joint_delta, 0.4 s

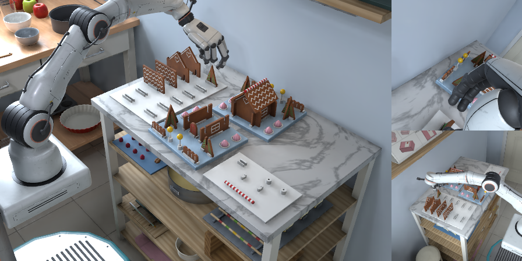R joints -12 48 55 -68 85 77, 843 14 112, 17 -3 -98, 26 -96 8, 40, tips 21 36 176, 33 97 178, 9 97 178, -14 57 94, -30 55 84. Torso joints 466. Base. Camera -324 -1167 1031, 54 59 -61, 74 -67 1

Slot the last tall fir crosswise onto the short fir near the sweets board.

R500504512501486517499t500500500i500499500m500500500r500500499l499501499 B500500500
